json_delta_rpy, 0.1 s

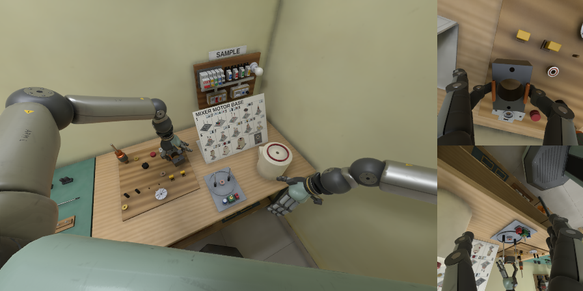R 400 -206 947, 11 46 -88, -97 25 1, 126, tips 0 -75 145, 23 74 147, 0 74 147, -23 74 146. L 573 292 903, 2 -1 -100, -70 71 -2, 52, tips 0 36 144, 23 -83 144, 0 -34 146, -23 -87 141. Base. Head 7 51. Camera 132 9 1571, 62 7 -78, 11 -99 0

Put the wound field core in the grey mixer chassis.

{"left": {"grip": 0.30}}
